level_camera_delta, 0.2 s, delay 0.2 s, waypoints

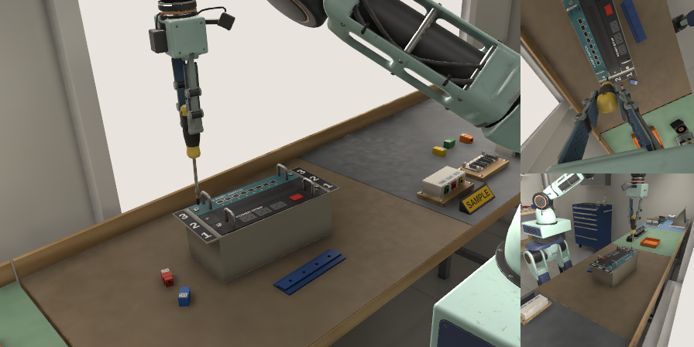R -148 335 930, -1 100 -1, 46 -1 -89, 31. Base. Camera 639, -3 44 90, 100 6 0

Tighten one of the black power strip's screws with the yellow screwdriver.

R529497453502402500469
